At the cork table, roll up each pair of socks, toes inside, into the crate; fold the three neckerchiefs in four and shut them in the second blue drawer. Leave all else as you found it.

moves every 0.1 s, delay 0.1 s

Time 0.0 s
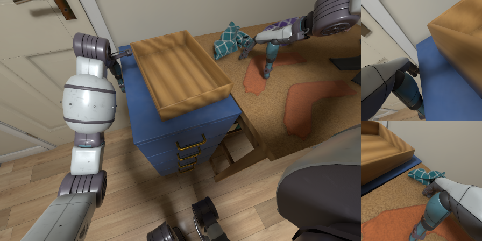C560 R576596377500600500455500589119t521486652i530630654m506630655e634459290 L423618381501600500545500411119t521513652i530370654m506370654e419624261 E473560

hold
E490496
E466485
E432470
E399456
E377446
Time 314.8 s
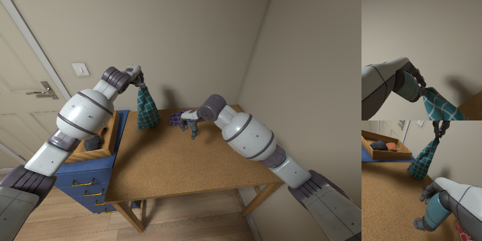C541 R508633381500600500443500582056t521520653i530596655m506596655e609620297 L440587437502582557498557418000t523449651i530430654m506433652e380605296 E494541

L506470483505503500500e491495496
L506471483504503499500
L507470483504503499500
L508470482505503499500
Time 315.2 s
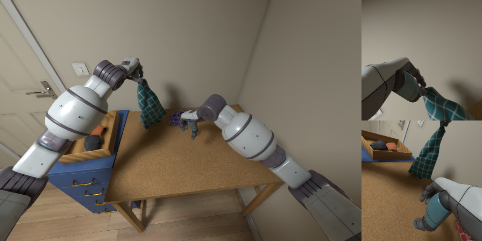C541 R508633381500600500443500582056t521520653i530596655m506596655e609620297 L443574430505578562495563422000t523449651i530430654m506433652e376603294 E494541

L508471482505503499500
L508471482505503499500
L508471482505503500500
L509471482505503500500e493493499
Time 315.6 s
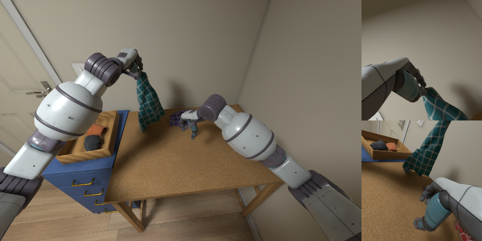C541 R508633381500600500443500582056t521520653i530596655m506596655e609620297 L446562422508573568493568427000t523449651i530430654m506433652e374602293 E494541

L509471481505503499500
L509471481505503499500
L509472481505503500500
L510472481505503500500
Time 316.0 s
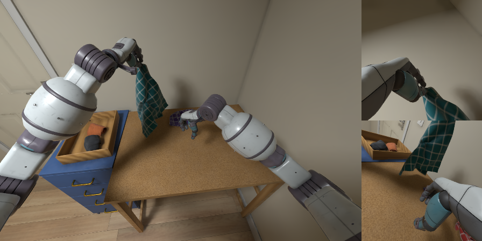C541 R508633381500600500443500582056t521520653i530596655m506596655e609620297 L449550415511568572490573433000t523449651i530430654m506433652e372600292 E494541

L511472480505503499500
L510474481504503499500
L508479484503502500500
L506486489502501500500
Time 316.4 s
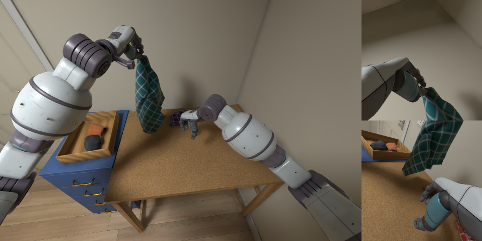C541 R508633381500600500443500582056t521520653i530596655m506596655e609620297 L454539407514563576488578438000t523449651i530430654m506433652e371598293 E494541

L503493495
Le497497499
hold
hold
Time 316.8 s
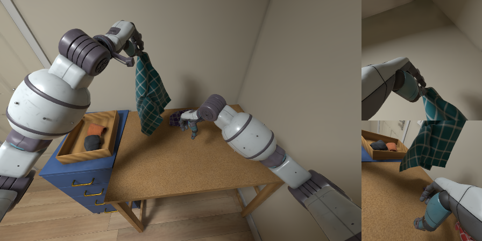C541 R508633381500600500443500582056t521520653i530596655m506596655e609620297 L455536405515562577488578439000t523449651i530430654m506433652e371597294 E494541

hold
hold
hold
hold
